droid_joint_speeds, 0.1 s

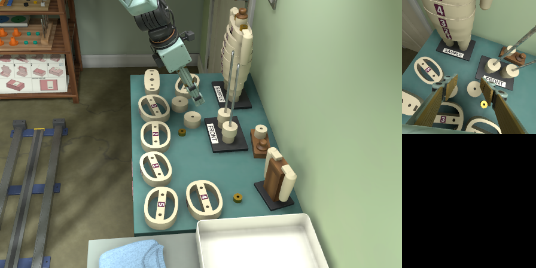R joints -5 50 93 -42 20 69, 999 6 112, 38 -20 -90, -44 -90 1, 72. Torso joints 152. Base. Camera 86 -809 1010, 57 48 -66, 68 -73 7

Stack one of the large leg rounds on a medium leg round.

[-0.11, 0.05, 0.08, -0.17, -0.25, -0.10, 0.59, 0.000, 0.000, 0.000, 0.00]
